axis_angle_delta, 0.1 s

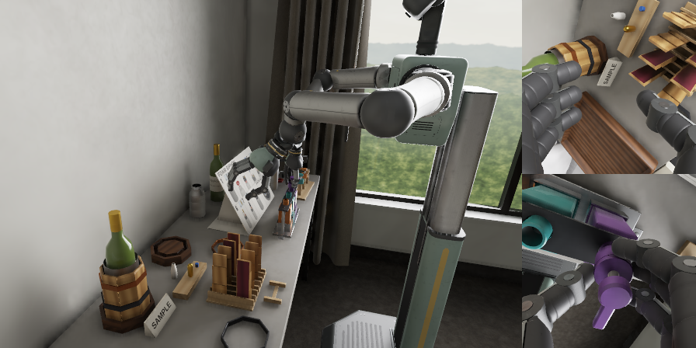R 483 -162 950, 3 -12 -99, 45 -88 12, 28, tips 0 -20 145, 23 12 144, 0 26 147, -23 12 144. L 565 382 1132, 59 18 -79, -73 -30 -61, 48, tips 0 34 145, 23 -32 147, 0 -32 147, -23 -32 147. Base. Camera 299 1258 1533, 21 -91 -36, -97 -24 3

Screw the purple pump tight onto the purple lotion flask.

right position: 0.1 -0.3 -0.4; rotation: 0.88 0.47 0.00 2.1; gripper: 1.3; thumb: 0.0 1.1 -0.4; index: 0.0 0.1 0.0; middle: 0.0 -1.7 -0.6; ring: 0.0 0.1 0.0
left position: 0.0 0.0 0.0; gripper: 4.8; thumb: 0.0 0.0 0.0; middle: 0.0 0.0 0.0; ring: 0.0 0.0 0.0
base: 0.0 0.0 0.0
